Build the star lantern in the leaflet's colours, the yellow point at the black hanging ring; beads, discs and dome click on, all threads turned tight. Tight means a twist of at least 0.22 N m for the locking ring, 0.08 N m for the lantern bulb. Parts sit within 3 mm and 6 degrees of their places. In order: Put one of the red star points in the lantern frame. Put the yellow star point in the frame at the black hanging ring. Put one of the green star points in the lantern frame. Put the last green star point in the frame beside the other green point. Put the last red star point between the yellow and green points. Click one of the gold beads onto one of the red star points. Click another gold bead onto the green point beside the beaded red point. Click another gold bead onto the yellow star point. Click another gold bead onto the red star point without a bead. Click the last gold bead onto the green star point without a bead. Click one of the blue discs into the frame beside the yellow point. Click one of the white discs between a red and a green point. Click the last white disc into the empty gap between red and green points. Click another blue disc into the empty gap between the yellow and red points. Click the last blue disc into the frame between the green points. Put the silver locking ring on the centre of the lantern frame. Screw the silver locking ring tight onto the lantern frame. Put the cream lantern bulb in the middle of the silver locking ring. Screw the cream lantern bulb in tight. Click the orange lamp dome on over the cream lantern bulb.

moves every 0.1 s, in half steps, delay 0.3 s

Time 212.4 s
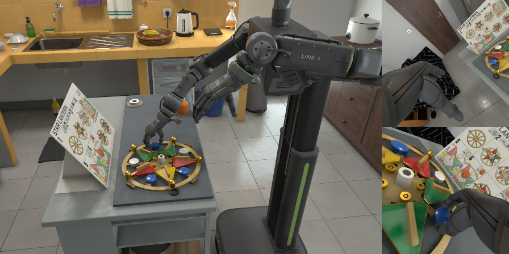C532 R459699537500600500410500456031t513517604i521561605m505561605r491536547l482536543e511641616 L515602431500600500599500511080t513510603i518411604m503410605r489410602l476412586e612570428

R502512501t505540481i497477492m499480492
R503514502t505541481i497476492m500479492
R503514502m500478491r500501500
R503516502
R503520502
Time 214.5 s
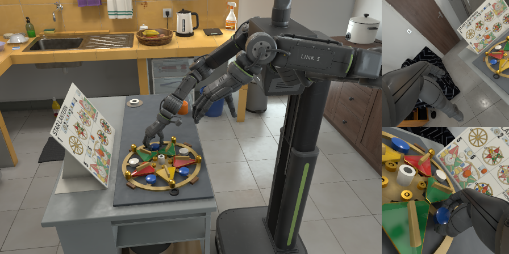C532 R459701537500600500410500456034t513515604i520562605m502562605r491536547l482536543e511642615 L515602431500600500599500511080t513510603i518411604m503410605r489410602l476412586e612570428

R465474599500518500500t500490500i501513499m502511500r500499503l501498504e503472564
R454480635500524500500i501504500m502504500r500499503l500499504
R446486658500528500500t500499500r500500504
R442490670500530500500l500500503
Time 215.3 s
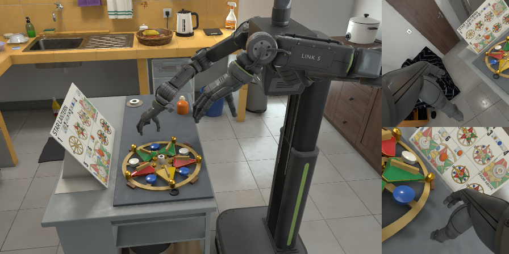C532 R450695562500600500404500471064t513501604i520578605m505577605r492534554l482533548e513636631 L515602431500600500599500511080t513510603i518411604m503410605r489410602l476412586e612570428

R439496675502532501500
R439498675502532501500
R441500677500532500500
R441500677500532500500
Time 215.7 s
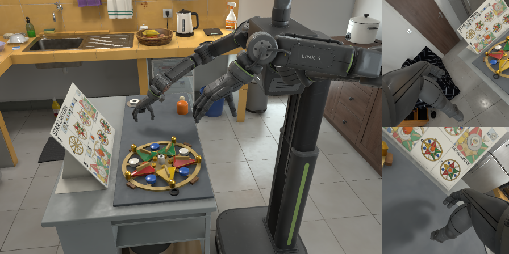C532 R440694589501600500401501487064t513501604i520577605m505577605r492534555l482533550e517630642 L515602431500600500599500511080t513510603i518411604m503410605r489410602l476412586e612570428

R441502677502532501500
R443502666502532501500
R449504653502530501500
R459508624502524501500
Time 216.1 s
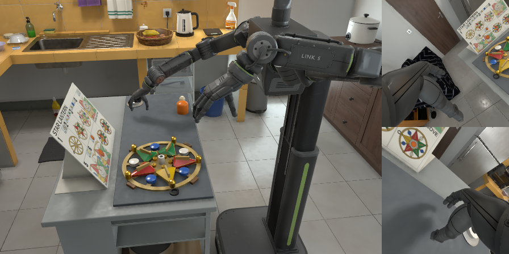C532 R432694612501600500400501502064t513501604i520577605m505577605r492534556l482533550e518627646 L515602431500600500599500511080t513510603i518411604m503410605r489410602l476412586e612570428

R470508593502518501500
R482508556
hold
hold
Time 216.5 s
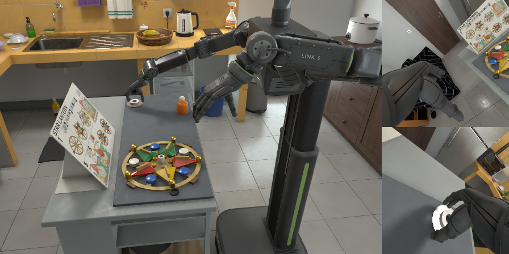C532 R422695640501600499402501520063t513501604i520577605m505577605r492534556l482533550e515626643 L515602431500600500599500511080t513510603i518411604m503410605r489410602l476412586e612570428

hold
hold
hold
hold
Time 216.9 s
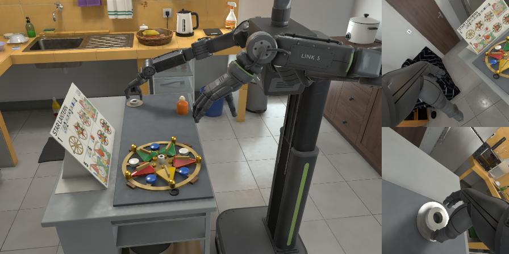C532 R420696647501600500403501524063t513501604i520577605m505577605r492534556l482533550e512626640 L515602431500600500599500511080t513510603i518411604m503410605r489410602l476412586e612570428

hold
R501498498
R502498497
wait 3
R502508501t500504500i500497500m500497500
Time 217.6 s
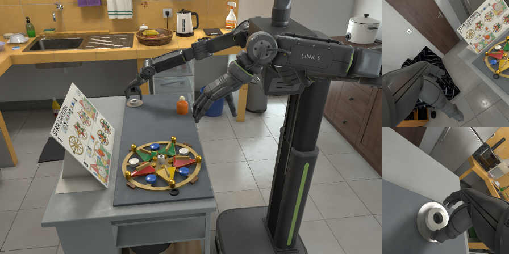C532 R419696647501600500403501524063t513501604i520577605m505577605r492534556l482533550e512626640 L515602431500600500599500511080t513510603i518411604m503410605r489410602l476412586e612570428

R502520501t500506500i500495500m500495500
R502528501m500495500
R503530502t500505500i500495500m500495500
R502522501t500505500i500495500m500495500
Rt500505500i500495500m500495500
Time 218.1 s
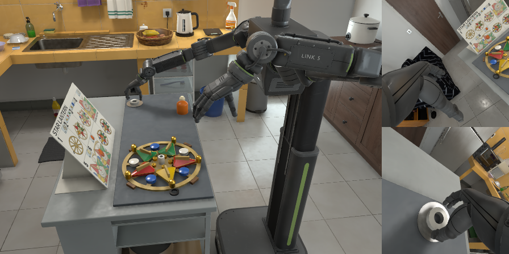C532 R419697646501600500403501524058t513504604i520575605m505575605r492534556l482533550e512627639 L515602431500600500599500511080t513510603i518411604m503410605r489410602l476412586e612570428

R503504499t500505500i500495500m500495500
Rt500499500i500495500m501500500
Rt500505500i500498500m500498500
Rt501515498i499494499m500494498r500500498l501500498
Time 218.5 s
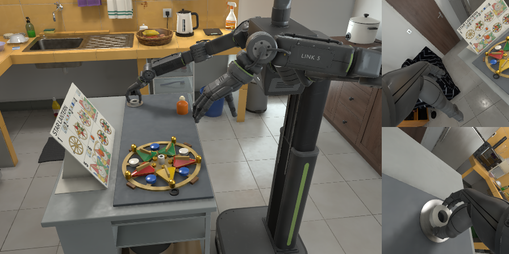C532 R419701647501600500403501524047t513510604i520569605m505569605r492534556l482533550e511628635 L515602431500600500599500511080t513510603i518411604m503410605r489410602l476412586e612570428

Rt502524496i499491499m499489498
Rt502525495i499489498m500489497r500500497
Rt502525494i499487498m500487497l501500498
Rr500500498
Rt502525495r500500498l500500498
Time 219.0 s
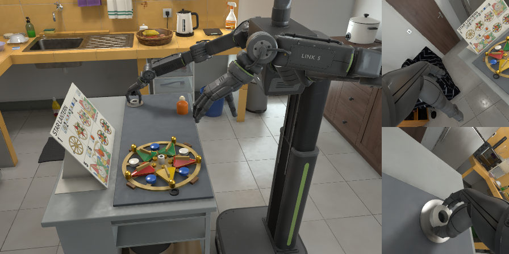C532 R420701647501600500403501524043t513511604i520567605m505567605r492534554l482533549e511628635 L515602431500600500599500511080t513510603i518411604m503410605r489410602l476412586e612570428

Rr500500498l500500498
hold
Rr500500498l500500498
R502496501
R503482499
R506464492500496500500r500501498l500501499e513480535
R518444469499480502500
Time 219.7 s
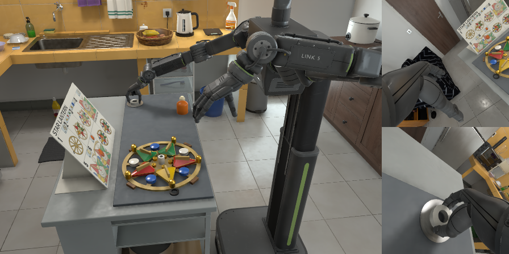C532 R420701647501600500403501524043t513512604i520567605m506567605r492534550l482533545e511628635 L515602431500600500599500511080t513510603i518411604m503410605r489410602l476412586e612570428

R534432441499460502500
R556434408500438500500
R571440382498420499500
R581452364498410499500r499501499l500501499
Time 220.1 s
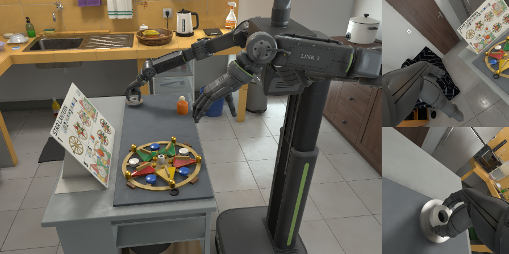C532 R420696644500600500402500520043t513512605i520567605m506567605r492535548l482534543e512626640 L515602431500600500599500511080t513510603i518411604m503410605r489410602l476412586e612570428

R586462355498404499500
R587470351498402499500
R587476351497402498500e506492509
R587482351497400498500e493498496
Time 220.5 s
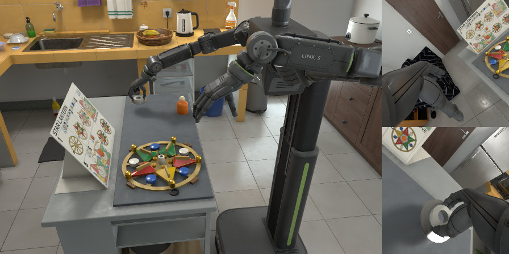C532 R430687627500600501402500480043t513512605i520567605m506567605r492535547l482535543e520622651 L515602431500600500599500511080t513510603i518411604m503410605r489410602l476412586e612570428

R585486353497400498500e482504483
R584490352497400498500
R583494353498402499500
R578496360498408499500
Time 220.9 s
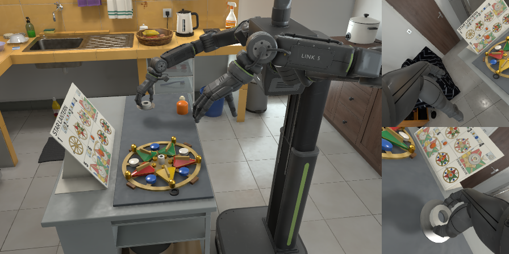C532 R442684605500600501424501435043t513512605i520567605m506567605r491535547l482535542e523620654 L515602431500600500599500511080t513510603i518411604m503410605r489410602l476412586e612570428

R572500373498416499500
R558504397498432499500
R546506423498448499500
R528506454498468499500
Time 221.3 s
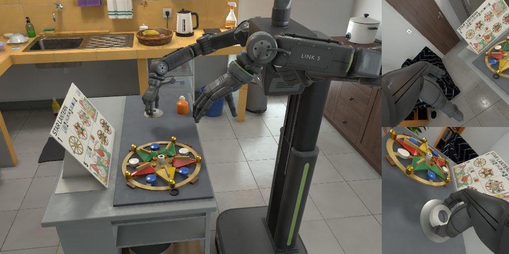C532 R455683583500600501465501406043t513512605i520567605m506567605r491535547l482535542e519623649 L515602431500600500599500511080t513510603i518411604m503410605r489410602l476412586e612570428

hold
hold
hold
hold
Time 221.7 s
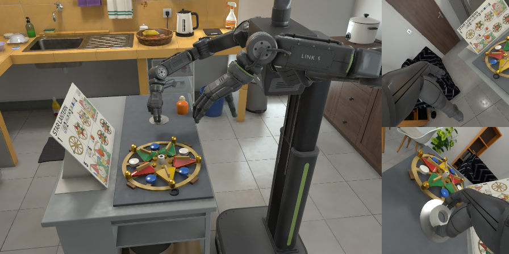C532 R461684571500600501492501400043t513512605i520567605m506567605r491535547l482535542e515626643 L515602431500600500599500511080t513510603i518411604m503410605r489410602l476412586e612570428

hold
hold
hold
R503498502
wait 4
B500506500
B500516500
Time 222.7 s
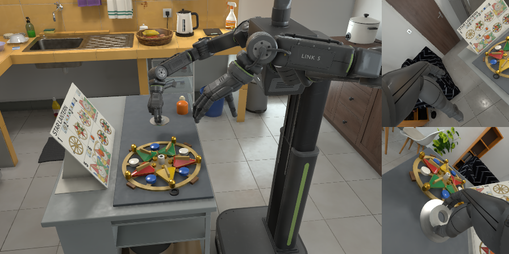C532 R462684570500600500493500400043t513512605i520567605m506567605r491535547l482535542e514626642 L515602431500600500599500511080t513510603i518411604m503410605r489410602l476412586e612570428

B500528499
B500538499
B500547499
B500554499
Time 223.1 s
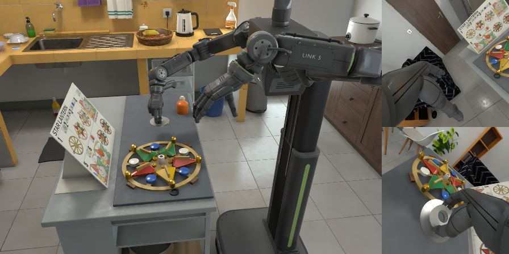C532 R462685568501600500493500400043t513512605i520567605m506567605r491535547l482535542e515626640 L515601429500600499599500511080t513510603i518411604m503410605r489410602l476412586e612570425

B500559499
B500562499
B500561499
B501558499
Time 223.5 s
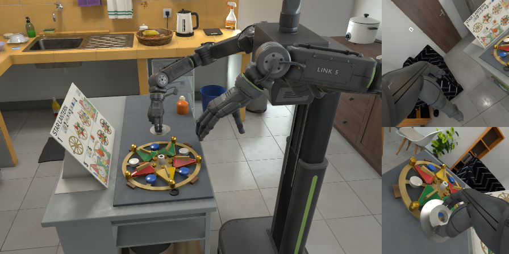C532 R464684547500600500493500400043t513512605i520567605m506567605r491535547l482535542e517626622 L517602408500600500599500511080t513510603i518411604m503410605r489410602l476412586e614570407

B501553499
B500547499
B500538500
B500527500
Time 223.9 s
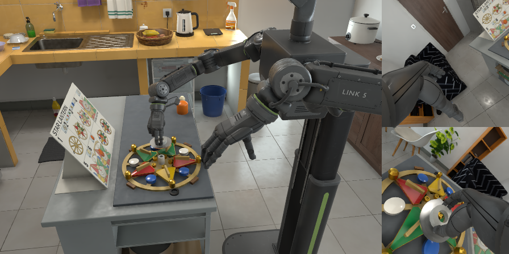C532 R467684523500600501493501400043t513512605i520567605m506567605r491535547l482535542e520626598 L520602383500600500599500511080t513510603i518411604m503410605r489410602l476412586e616570383

B500514500
hold
hold
hold
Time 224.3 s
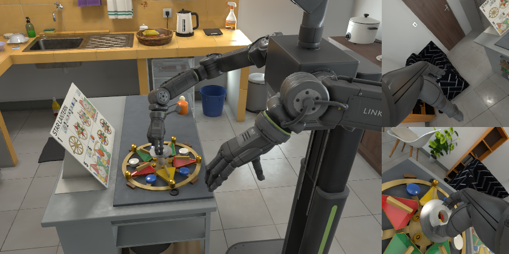C532 R469684509500600501493501400043t513512605i520567605m506567605r491535547l482535542e522626582 L521602369500600500599500511080t513510603i518411604m503410605r489410602l476412586e618570367

hold
hold
hold
hold
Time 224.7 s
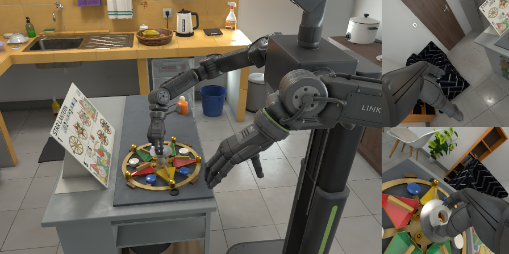C532 R468684510501600500493500400043t513512605i520567605m506567605r491535547l482535542e522626581 L521602370500600500599500511080t513510603i518411604m503410605r489410602l476412586e618570365

hold
hold
R501506510
R500516514
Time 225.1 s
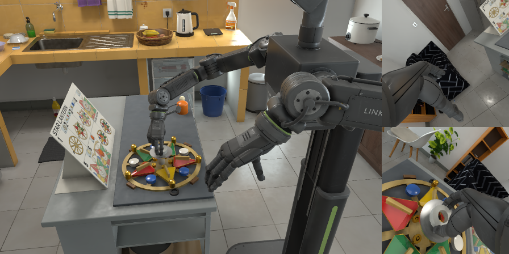C532 R469684509500600500493500400043t513512605i520567605m506567605r491535547l482535542e522626581 L521602369500600500599500511080t513510603i518411604m503410605r489410602l476412586e618570366

R500526514
R501530510
R501524506
hold
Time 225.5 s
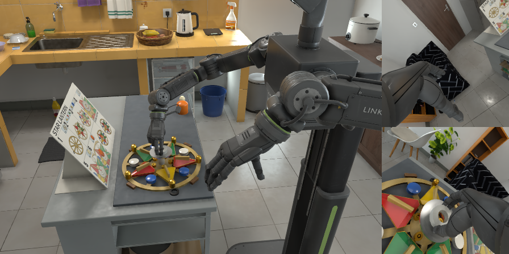C532 R468686510500600500493500400043t513512605i520567605m506567605r491535547l482535542e522626581 L521602369500600500599500511080t513510603i518411604m503410605r489410602l476412586e618570366

R502506501
hold
hold
hold
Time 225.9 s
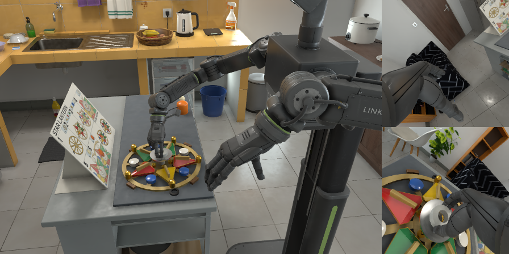C532 R468689511501600500493500400043t513512605i520567605m506567605r491535547l482535542e522628580 L521602369500600500599500511080t513510603i518411604m503410605r489410602l476412586e618570366

hold
R501502498
hold
R503504499
R502506501
R503508502
R502508501t501525494m499488498r500501500
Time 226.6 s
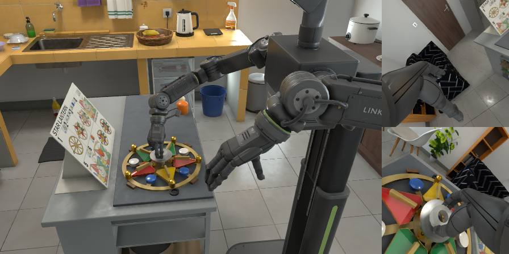C532 R468690511500600500493500400043t513512605i520567605m506567605r491535547l482535542e522628580 L521602369500600500599500511080t513510603i518411604m503410605r489410602l476412586e618570366

R502508501
R502506501
hold
hold
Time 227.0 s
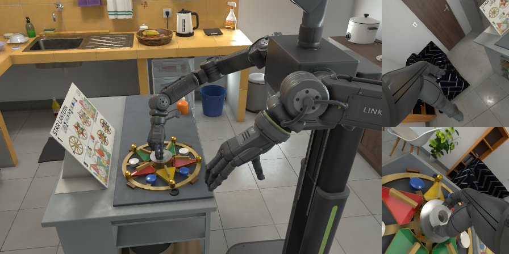C532 R468691511500600500493500400043t513512605i520567605m505567605r491536547l482535542e523629580 L521602369500600500599500511080t513510603i518411604m503410605r489410602l476412586e618570366

hold
R502502501500506500500
R502506501500510500500
R502508501500514500500
R502508501500516500500
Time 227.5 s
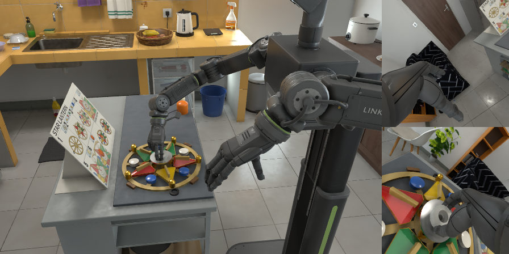C532 R468692511501600500493500400043t512512604i520567605m505567606r491536547l482535542e523629579 L521602369500600500599500511080t513510603i518411604m503410605r489410602l476412586e618570366

R503508502500518500500
R503508502499524502500
R502508504502552501500
R501506503502586501500
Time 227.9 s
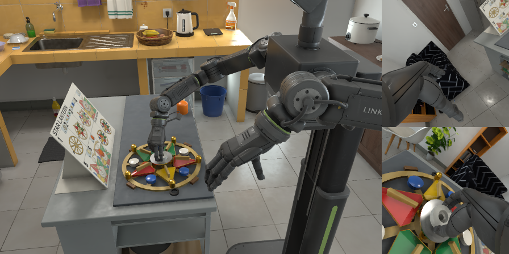C532 R468693511501600500487501401043t512512604i520567605m505567606r491536547l482535542e523630580 L521602369500600500599500511080t513510603i518411604m503410605r489410602l476412586e618570366

R502502501502614501500
R502502501499628502500
R502502501498634503500
R501500503498630503500
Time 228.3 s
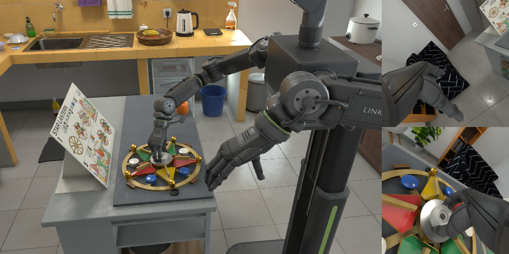C532 R468694511501600501465502407043t512512604i520567605m505567605r491536547l482535542e525630582 L521602369500600500599500511080t513510603i518411604m503410605r489410602l476412586e618570366

R499500504498598503500
R499500504499560504500
hold
hold
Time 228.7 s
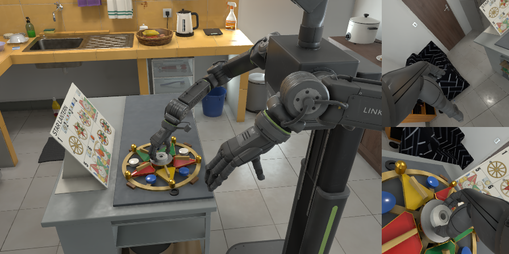C532 R468694511502600501414502449043t511512604i520567605m505568605r491536547l482535542e531637582 L521602369500600500599500511080t513510603i518411604m503410605r489410602l476412586e618570365

hold
hold
Rt502519497i499490499m500490498
Rt501507500i499497500m500497500
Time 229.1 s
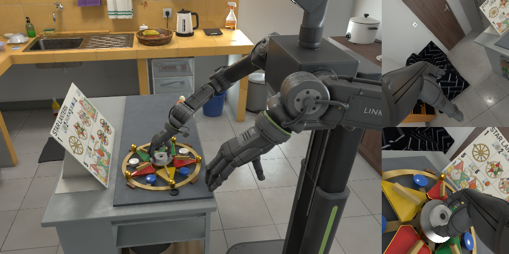C532 R468694511500600500404500473043t512512604i520567605m505567606r491536547l482535542e533641580 L521602369500600500599500511080t513510603i518411604m503410605r489410602l476412586e618570365

Rt500499500i500501500m500501500
Ri500501500
Rt500499500i500502500m500502500
Rt500498500i500502500m500503500
Rt500494500i500506500m500506500r500499501l500500501
Rt500490500i500510500m500512500r500500503l501498502
Rt500489500i500512500m500516499r500499504l500499503
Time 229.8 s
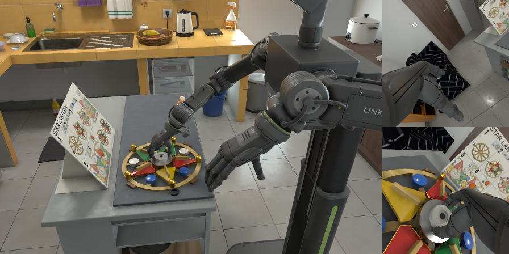C532 R468695511500600500404500473047t512509605i520569605m505569606r491536547l482535542e533641580 L521602369500600500599500511080t513510603i518411604m503410605r489410602l476412586e618570365

Ri500508500m500515499l500499505
Rm500507499r500498504l500499504
Rm500498500r500499504
Rm500494500r500499503l501499502
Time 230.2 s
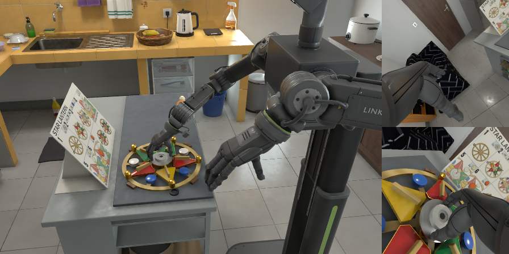C532 R468695511500600500404500473070t512499605i520580606m505583605r491535550l482534545e533641580 L521602369500600500599500511080t513510603i518411604m503410605r489410602l476412586e618570365

R502496501498500503500
R503494502497500508500r500500501
R503492502495500516500r500500501l500501501
R503490502493500524500
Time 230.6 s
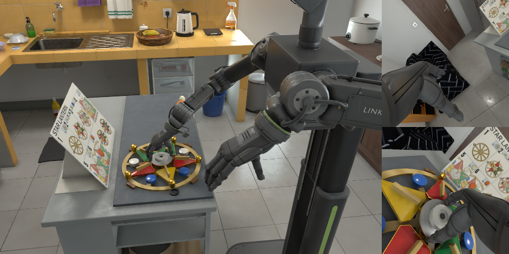C532 R468695511500600500404500473074t512496605i520582606m505583605r491534554l482532549e533641580 L521602369500600500599500511080t513510603i518411604m503410605r489410602l476412586e618570365

R503488502492500531500
R503486502490500534500
R503488502491500532500
R504492501490500529500
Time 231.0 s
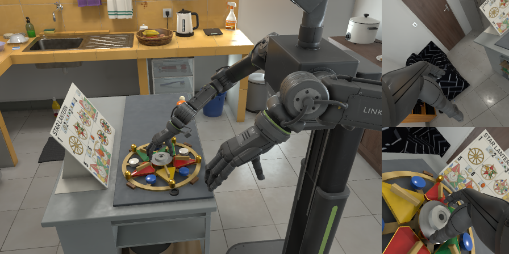C532 R468693511492600498404492473073t512496605i520582606m505582605r491534555l482533550e535642581 L521602369500600500599500511080t513510603i518411604m503410605r489410602l476412586e618570366

R505498496493500522500
R504502491496500514500
R503502478
R499502466499500504500t501501500
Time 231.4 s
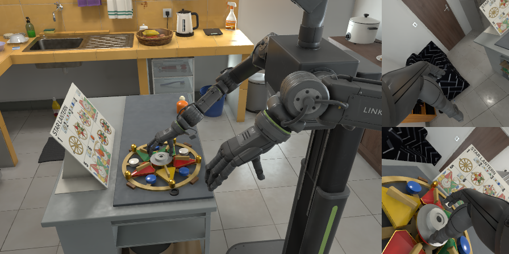C532 R468692511475597493407475474073t512496605i520582606m505582605r491534555l482533550e541644583 L521602369500600500599500511080t513510603i518411604m503410605r489410602l476412586e618570365

R488502453e478518461
R473504446
R454504450t503504501
R439504462t502506501
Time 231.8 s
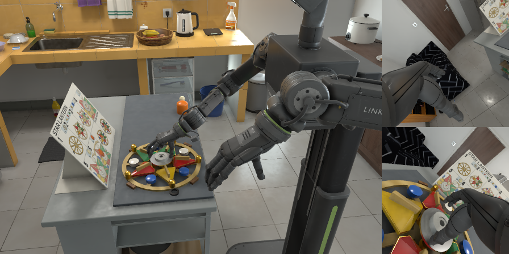C532 R468692507471595492408470474075t511494604i520582606m505582605r491534555l482533550e542646581 L521602370500600500599500511080t513510603i518411604m503410605r489410602l476412586e618570365

R431504485t501507501
R428504507t499507501
R435504534t497505501
R446504553t496503501
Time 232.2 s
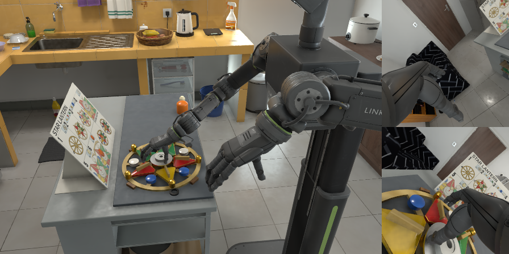C532 R461692500471595492408470474075t515495604i520582606m505582605r491534555l482533550e537648574 L521602369500600500599500511080t513510603i518411604m503410605r489410602l476412586e618570365

R465504568t495501500
R486504575t494498500e509474544
R512502575t494496499
R534502568t495493499
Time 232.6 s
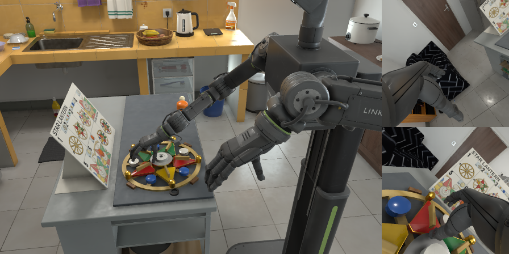C532 R451692504471595492408470474067t516502605i520582606m505582605r491534555l482533550e532647572 L521602369500600500599500511080t513510603i518411604m503410605r489410602l476412586e618570365

R554502553t497492499
R566502534t498491499
R573504510t500492498
R573504488t501493498
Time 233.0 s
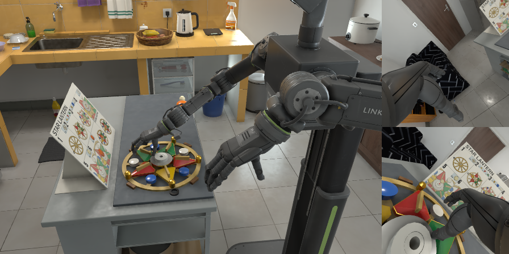C532 R451692513471595492408470474066t511503605i520582606m505582605r491534555l482533550e535643579 L521602369500600500599500511080t513510603i518411604m503410605r489410602l476412586e618570365

R564504465
R550504447t502495499
R527504434t502495499
R506504430t503495499e480528451
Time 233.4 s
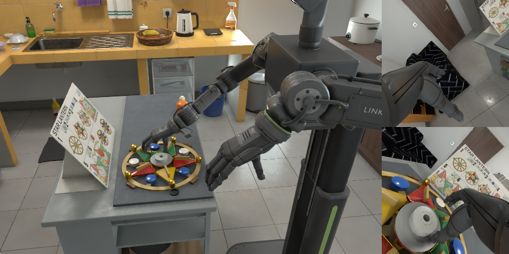C532 R463692516470595492408469474072t510498604i520582606m505582605r491534555l482533550e541643585 L521602369500600500599500511080t513510603i518411604m503410605r489410602l476412586e618570365

R482504433
R462504441t504497500
R445504459t505498500
R432504479t505501501
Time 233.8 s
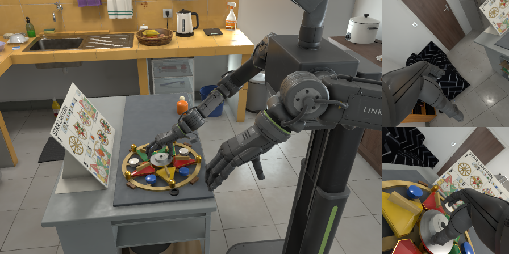C532 R466692506471595492408470474074t510495604i520582606m505582605r491534555l482533550e542647580 L521602369500600500599500511080t513510603i518411604m503410605r489410602l476412586e618570365

R430504504t505503501
R434504528t503505501
R445504550t500506501
R463504567t497506501
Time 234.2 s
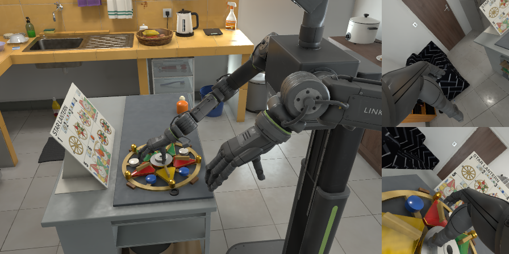C532 R458693500471595492408470474079t514491603i520582606m505582605r491534555l482533550e536649572 L521602369500600500599500511080t513510603i518411604m503410605r489410602l476412586e618570365

R485504577t496505501
R509504578t495504501
R533504570t494502501e533480558
R552504556t494500500
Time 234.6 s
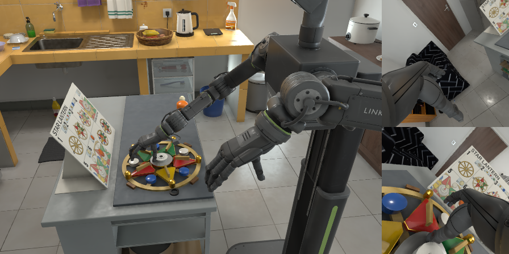C532 R450693506471595492408470474073t517496604i520582606m505582605r491534555l482533550e532646572 L521602369500600500599500511080t513510603i518411604m503410605r489410602l476412586e618570365

R565504536
R572504514t496497499
R572504490t497495499
R565504466t498493499
